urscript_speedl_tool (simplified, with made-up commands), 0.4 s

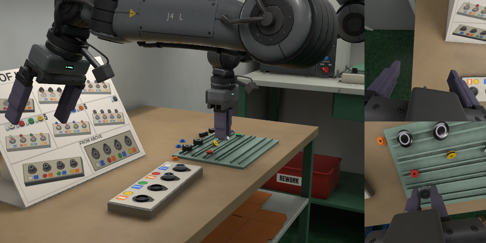R 110 357 1297, 0 100 0, 49 0 87, 23. L -250 202 851, -43 90 11, 58 18 80, 94. Base. Camera 430, 0 24 97, 100 0 0

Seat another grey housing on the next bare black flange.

right: speedl(in_tool([0.009, -0.241, 0.000, 0.00, 0.00, 0.00]), a=5)
right: rq_move(255)
left: speedl(in_tool([0.000, 0.000, 0.000, 0.00, 0.00, 0.00]), a=5)
left: rq_move(0)
set_base([0.000, 0.000, 0.000])
